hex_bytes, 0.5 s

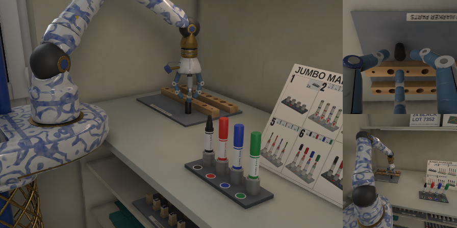R 58 447 1424, -1 100 1, -4 -1 100, 42, tips 0 -29 146, 25 15 146, -25 14 147. Base. Camera 522, 0 34 94, 100 1 0

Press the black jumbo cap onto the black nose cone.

7F5800925800800800D0B80086F8007B97D18018527C9800800800800
